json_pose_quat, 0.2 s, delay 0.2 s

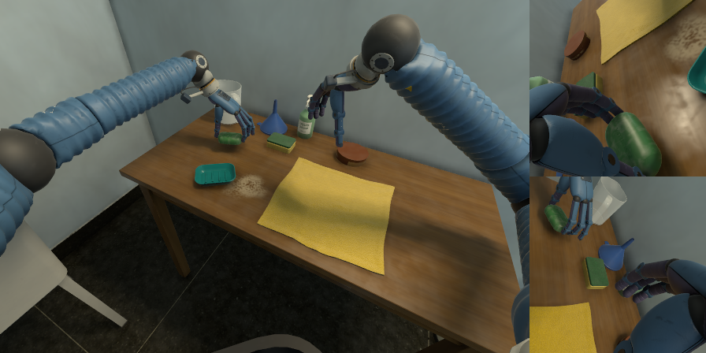R 595 -348 975, 0 0 -100, 100 0 0, 116, tips 15 -27 139, 23 111 142, 6 111 142, -11 111 137. L 857 -134 823, 2 5 -100, 41 91 6, 82, tips 14 -6 147, 24 -102 144, 6 -103 144, -13 -130 133. Camera 142 -32 1287, 69 -24 -68, -30 -95 4
{"right": {"position": [0.595, -0.348, 0.975], "rotation": [0.002, -0.707, -0.707, 0.000], "gripper": 0.116, "thumb": [0.015, -0.027, 0.139], "index": [0.023, 0.111, 0.142], "middle": [0.006, 0.111, 0.142], "ring": [-0.011, 0.111, 0.137]}, "left": {"position": [0.857, -0.134, 0.823], "rotation": [0.007, 0.207, 0.978, 0.028], "gripper": 0.082, "thumb": [0.014, -0.006, 0.147], "index": [0.024, -0.102, 0.144], "middle": [0.006, -0.103, 0.144], "ring": [-0.013, -0.130, 0.133]}}

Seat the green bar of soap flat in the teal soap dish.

{"right": {"position": [0.594, -0.348, 0.976], "rotation": [0.001, -0.707, -0.707, 0.000]}, "left": {"position": [0.784, -0.093, 0.839], "rotation": [0.006, 0.128, 0.991, 0.027], "gripper": 0.067, "thumb": [0.014, -0.015, 0.148], "index": [0.024, -0.095, 0.145], "middle": [0.006, -0.101, 0.144]}}
